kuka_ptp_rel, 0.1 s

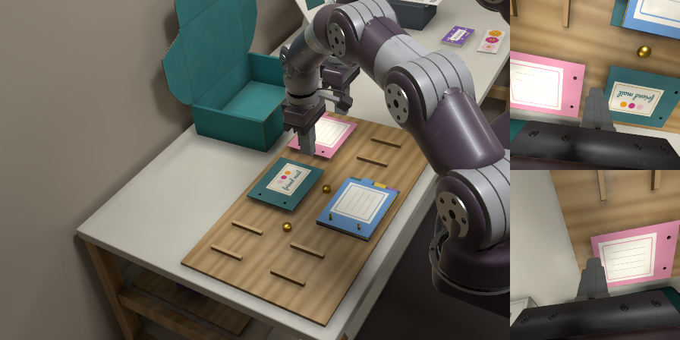R joints 10 42 19 84 2 34 -12, 503 -261 52, 1 2 -100, -1 100 2, 0. L joints -33 56 14 60 1 49 33, 500 -97 51, 0 -1 -100, -1 100 -1, 0. Torso joints 694. Base. Camera -53 789 862, 48 -61 -63, -83 -54 -11

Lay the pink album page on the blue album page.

R: PTP_REL {A1 0.33, A2 0.62, A3 -0.38, A4 -0.93, A5 -0.03, A6 0.69, A7 -0.30}
R: GRIP(0.4)
L: PTP_REL {A1 -0.08, A2 1.30, A3 -0.84, A4 -1.61, A5 -0.01, A6 1.14, A7 0.10}
L: GRIP(0.2)
